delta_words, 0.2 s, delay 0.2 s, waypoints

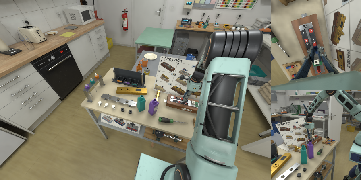R 380 608 485, -1 100 0, 30 0 95, 13. Base. Camera 682, 0 73 68, 100 0 0

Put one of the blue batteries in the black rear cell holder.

R right 1 down 3 away 1 ccw 1 open 14 B500500500
